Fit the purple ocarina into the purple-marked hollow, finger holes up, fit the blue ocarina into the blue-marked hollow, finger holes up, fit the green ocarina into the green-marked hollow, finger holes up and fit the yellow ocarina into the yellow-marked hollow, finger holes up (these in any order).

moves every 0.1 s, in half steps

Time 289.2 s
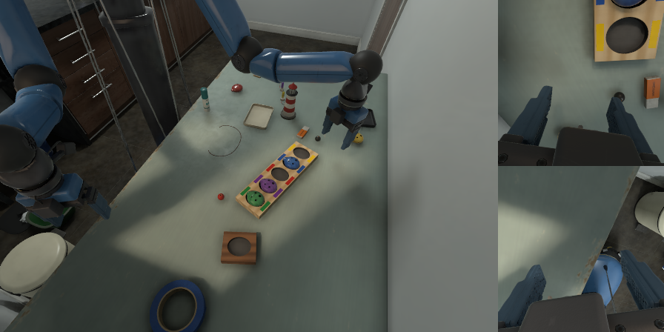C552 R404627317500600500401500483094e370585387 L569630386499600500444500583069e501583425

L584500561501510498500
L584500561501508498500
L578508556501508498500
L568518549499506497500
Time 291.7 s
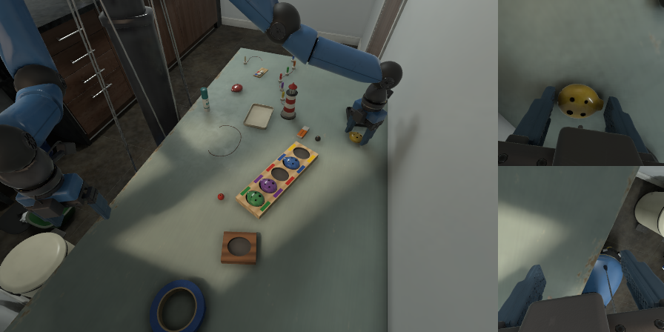C552 R405627317500600500401500483094e370585387 L595647404500600500453500588055e522565428

hold
hold
hold
L500496500
L500482500
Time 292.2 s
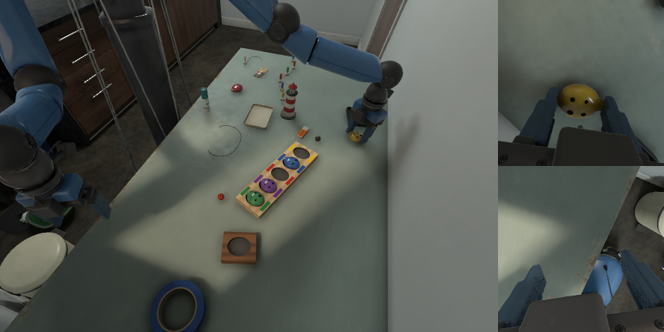C552 R405627317500600500401500483094e370585387 L595646404500600500453500588054e522565428

L498464499
L492438497500496500500
L483422493500492500500
L454432483500488500500
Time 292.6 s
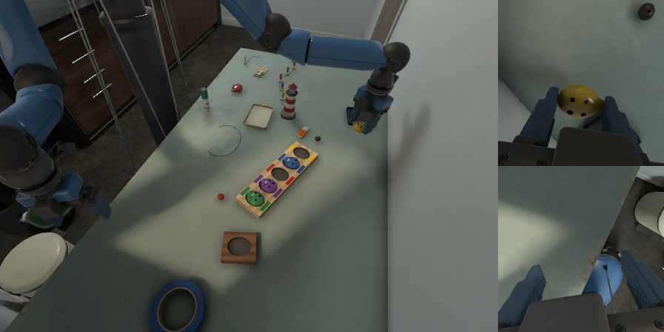C552 R405627317500600500401500483094e370585387 L592632403501600500449501586054e517571429

L426452470500486500500
L409476463502484501500
L402492459501484503500
L400500458501486503500
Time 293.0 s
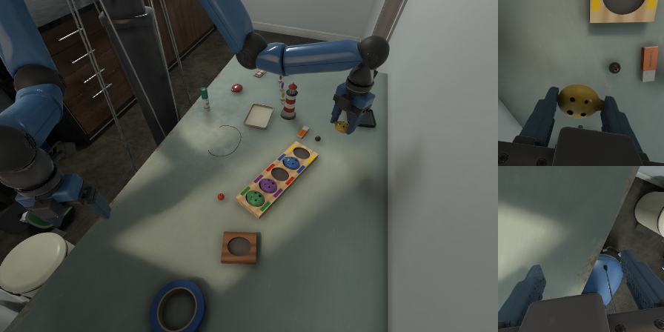C552 R404627317500600500401500483094e370585387 L574627396501600500441500580054e502583429

L402502459499486502500
L402504459499484502500
L404508460501484503500
L416528466502486501500
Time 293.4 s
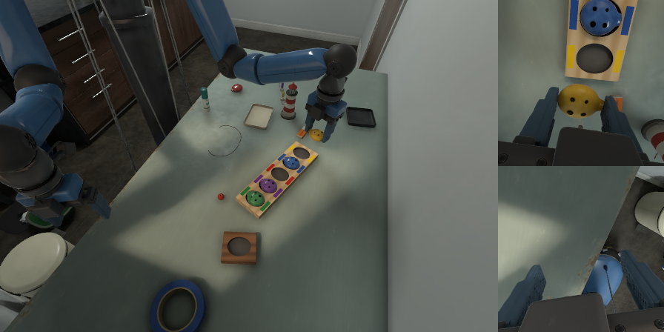C552 R404627317500600500401500483094e370585387 L550629386500600500431500572054e488591429

L435548474500488500500
L463552484499490502500
L485542494499492502500
L496524499
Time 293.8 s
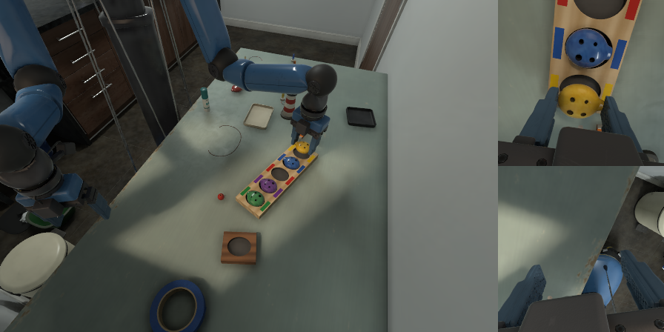C552 R405627317500600500401500483094e370585387 L543639384500600500426500567054e481595431

hold
hold
hold
hold
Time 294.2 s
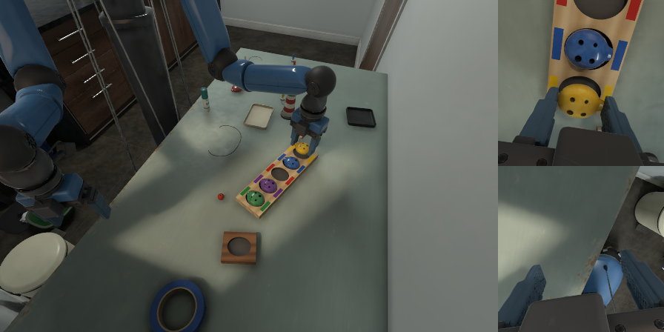C552 R404627317500600500401500483094e370585387 L543639384500600500426500567054e480595431

L501506498
L503514499
L502518501
L499520502
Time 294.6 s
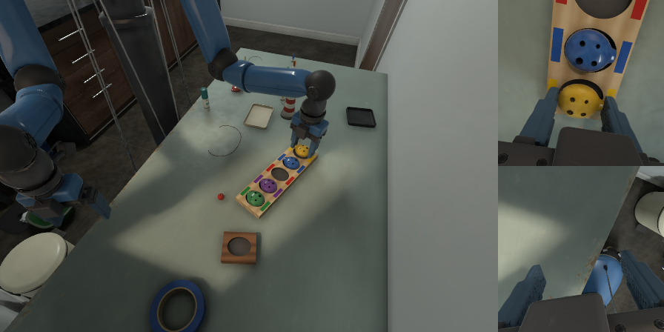C552 R405627317500600500401500483094e370585387 L544642384500600500426500567054e480595431

L498516499
L500510500
L500504500
hold
hold
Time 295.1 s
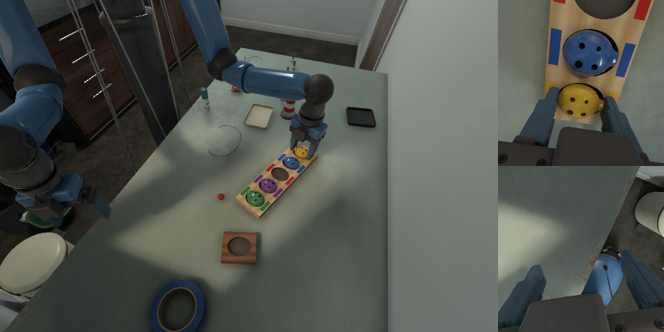C552 R404627317500600500401500483094e370585387 L543645383500600500426500567054e480595431

L500500500500498500515
hold
hold
hold
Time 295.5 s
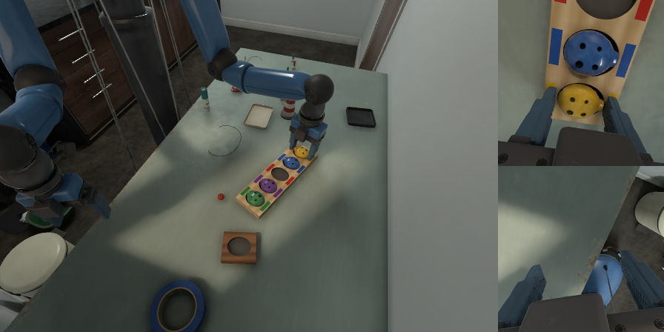C552 R404627317500600500401500483094e370585387 L543645383500600500425500566067e480595431

hold
hold
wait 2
L500484500
L500466500
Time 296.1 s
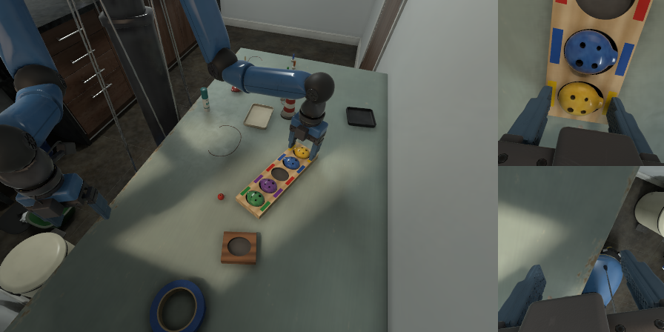C552 R405627317500600500401500483094e370585387 L543642383500600500425500566069e480595431

L500448500
L499436502
L499444502
L500460500
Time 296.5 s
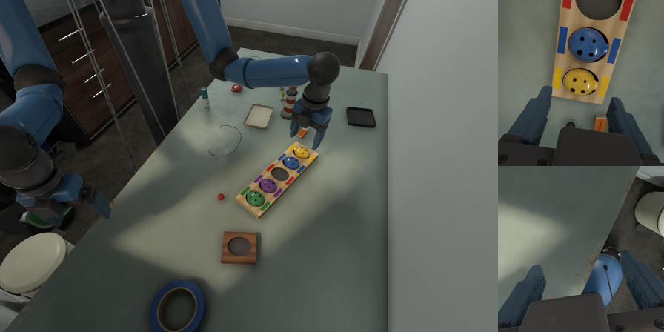C552 R404627317500600500401500483094e370585387 L543630384500600500425500566069e481594430

L500478500
hold
hold
hold
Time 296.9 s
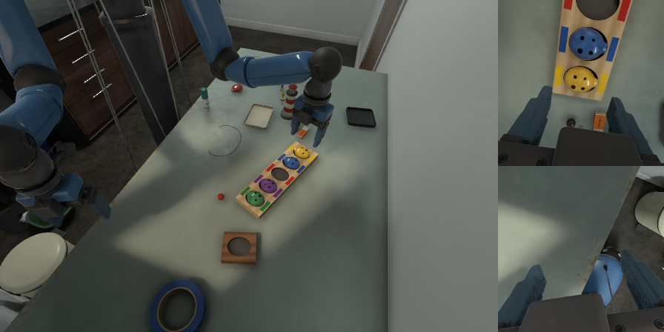C552 R405627317500600500401500483094e370585387 L543628384500600500425500566069e482594429

L500500500
hold
hold
hold
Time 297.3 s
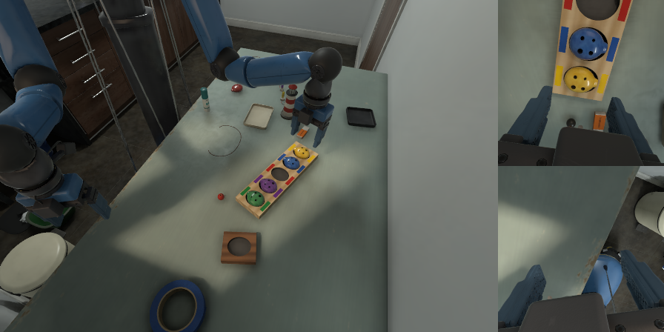C552 R404627317500600500401500483094e370585387 L543629383500600500425500566069e482594429

hold
hold
hold
hold
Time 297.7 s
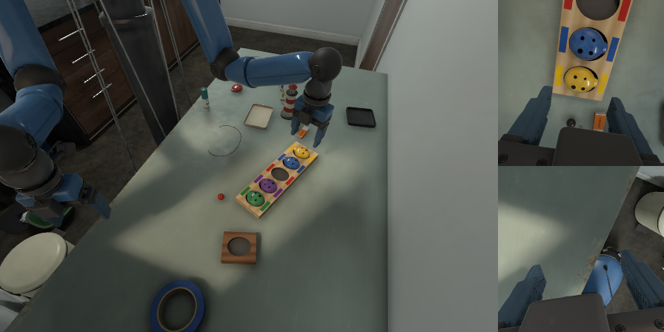C552 R404627317500600500401500483094e370585387 L543629383500600500425500566069e482594429

done
